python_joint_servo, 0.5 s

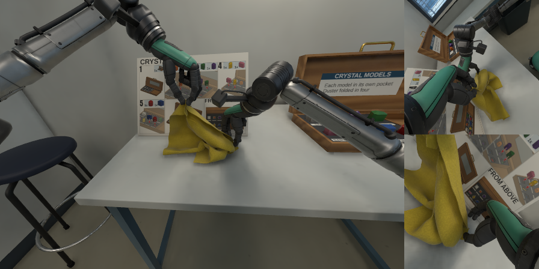R joints 102 27 -57 92 56 -84 32, 676 -39 25, 3 1 -100, 92 38 4, 42, tips 15 19 124, 24 75 125, 6 75 125, -10 40 66, -22 39 60. L joints 132 28 -73 61 118 -93 -43, 636 93 165, 0 2 -100, -7 100 2, 0, tips 16 -42 122, 23 -58 124, 6 -56 124, -10 -43 56, -22 -42 51. Torso joints 44. Base. Head 6 5. Camera 294 10 266, 85 10 -51, 9 -99 -5
right.servo_j([1.789, 0.478, -0.995, 1.613, 0.975, -1.465, 0.559])
right.gripper.move(0.042)
right.move_thumb(0.015, 0.019, 0.124)
right.move_index(0.024, 0.075, 0.125)
right.move_middle(0.006, 0.075, 0.125)
right.move_ring(-0.010, 0.040, 0.066)
right.move_little(-0.022, 0.039, 0.060)
left.servo_j([2.304, 0.495, -1.271, 1.060, 2.063, -1.631, -0.756])
left.gripper.move(0.000)
left.move_thumb(0.016, -0.042, 0.122)
left.move_index(0.023, -0.058, 0.124)
left.move_middle(0.006, -0.056, 0.124)
left.move_ring(-0.010, -0.043, 0.056)
left.move_little(-0.022, -0.042, 0.051)
torso.move(0.044)
base.move(0.000, 0.000, 0.000)
head.move(0.105, 0.086)

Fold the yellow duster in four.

right.servo_j([1.767, 0.485, -1.002, 1.622, 0.960, -1.448, 0.564])
right.gripper.move(0.041)
right.move_little(-0.021, 0.040, 0.059)
left.servo_j([2.304, 0.494, -1.271, 1.057, 2.063, -1.632, -0.757])
left.move_thumb(0.017, -0.053, 0.118)
left.move_index(0.022, -0.052, 0.122)
left.move_middle(0.005, -0.051, 0.122)
left.move_ring(-0.010, -0.043, 0.055)
left.move_little(-0.021, -0.041, 0.051)
